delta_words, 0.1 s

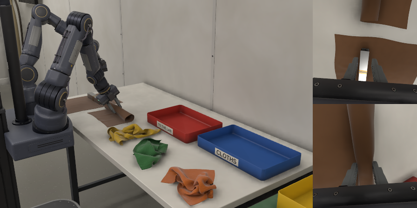R -224 662 1844, 40 88 26, 73 -47 49, 33. L -337 582 2029, 8 100 5, -83 10 -55, 30. Base. Camera 1504, -1 33 94, 100 2 0

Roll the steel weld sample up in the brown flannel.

R down 1 tipaway 5 tipright 7 close 6 L right 0 open 1 B500500500
